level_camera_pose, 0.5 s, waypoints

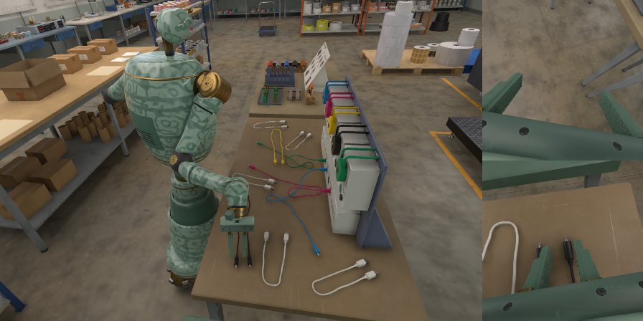R -52 775 552, -3 74 -67, -100 -1 3, 32. L -414 637 1673, 41 75 51, 77 0 -64, 110. Base. Camera 1674, -3 58 81, 100 5 0
R487694388497574433400499503032 L397659668541575551577500436110 B500500500

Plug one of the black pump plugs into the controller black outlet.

R486699387496575434400499505032
